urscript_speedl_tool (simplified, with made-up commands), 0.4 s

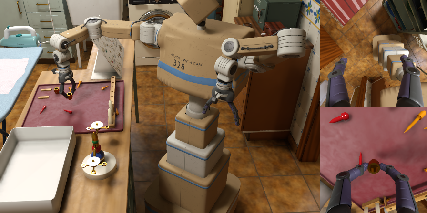R -504 1005 1529, -1 100 1, 51 0 86, 23, tips 0 -20 146, 0 20 146. L 239 854 1118, 0 100 0, -84 0 54, 126, tips 0 75 146, 0 -74 147. Base. Camera 1894, -1 58 81, 100 1 0

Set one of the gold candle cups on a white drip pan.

right: speedl(in_tool([-0.204, -0.106, -0.129, 0.01, -0.02, -0.47]), a=5)
right: rq_move(238)
right: set_thumb([0.000, 0.000, 0.000])
right: set_index([0.000, 0.000, 0.000])
left: speedl(in_tool([0.000, 0.000, 0.000, 0.00, 0.00, 0.00]), a=5)
left: rq_move(0)
left: set_thumb([0.000, 0.000, 0.000])
left: set_index([0.000, 0.000, 0.000])
set_base([0.000, 0.000, 0.000])
